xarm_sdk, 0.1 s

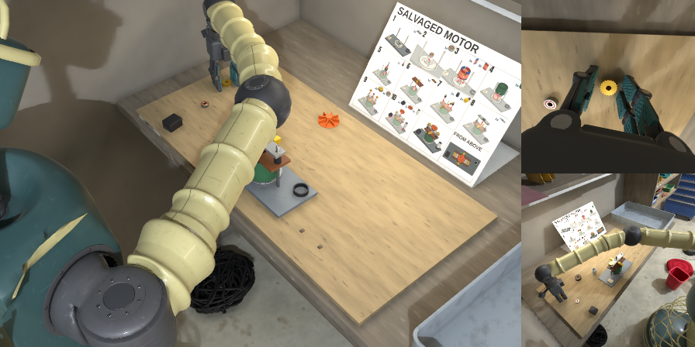R 909 224 32, 0 0 -100, 83 -55 0, 42. Base. Camera -227 -681 1068, 58 41 -70, 55 -83 -3
arm.set_servo_cartesian([909.1, 224.0, 32.0, 179.9, 0.2, 56.5])
arm.set_gripper_position(322)
base.move(0.0, 0.0, 0.0)

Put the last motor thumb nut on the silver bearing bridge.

arm.set_servo_cartesian([909.1, 223.9, 31.9, 179.9, 0.2, 56.5])
arm.set_gripper_position(18)
base.move(0.1, 0.0, 0.0)
